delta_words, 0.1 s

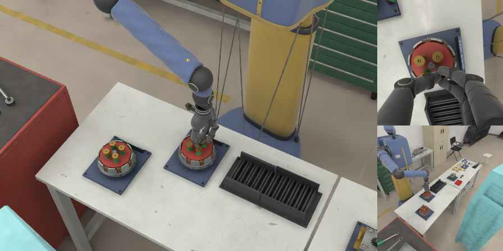R 13 1624 1204, 1 100 0, 71 -1 70, 0, tips 0 -9 173, 15 5 173, -15 7 173. Base. Camera 1749, -2 79 62, 100 3 0

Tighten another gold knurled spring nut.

R down 12 away 2 cw 26t500503499i500503502m500500502 B500500500
